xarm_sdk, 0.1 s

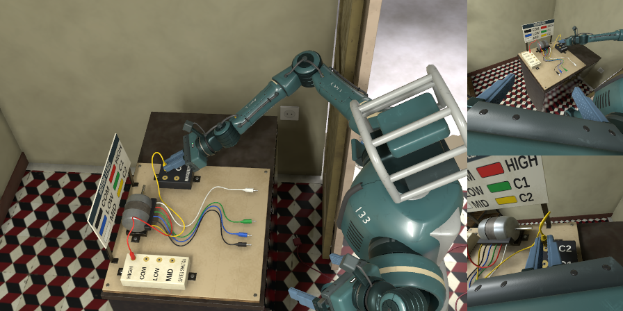R 648 -268 84, 86 19 -48, 21 -98 0, 10. L 225 239 372, 67 -53 -52, -67 -74 -11, 110. Base. Camera 278 816 1398, 10 -65 -75, -99 -10 -5
right.set_servo_cartesian([647.6, -267.6, 84.1, -179.9, -61.1, 12.2])
right.set_gripper_position(79)
left.set_servo_cartesian([225.0, 238.7, 372.4, -168.5, -57.6, -51.8])
left.set_gripper_position(850)
base.move(0.0, 0.0, 0.0)

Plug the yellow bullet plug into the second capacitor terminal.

right.set_servo_cartesian([651.9, -267.8, 81.5, -180.9, -61.5, 13.1])
right.set_gripper_position(1)
left.set_servo_cartesian([224.9, 238.7, 372.4, -168.5, -57.6, -51.9])
base.move(0.1, 0.0, 0.0)
